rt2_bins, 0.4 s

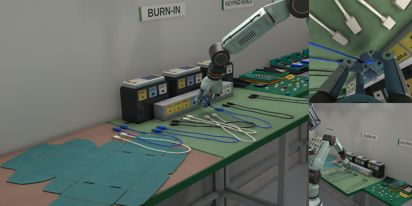R 533 222 828, 34 -10 -93, 94 2 34, 13, tips 0 27 98, 8 2 129, -8 2 129. Base. Camera -528 1545 1338, 69 -67 -27, -70 -71 -6

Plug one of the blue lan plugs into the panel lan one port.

0 133 127 128 126 129 128 255 128 128 128 128 128 128 128 128 128 128 128 128
